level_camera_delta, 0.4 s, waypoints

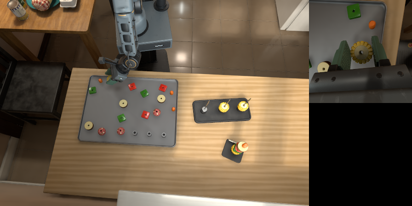R -259 944 491, -69 71 -14, -19 1 98, 43. Camera 1865, -3 94 35, 100 4 0

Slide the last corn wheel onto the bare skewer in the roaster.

R621440457500445500492
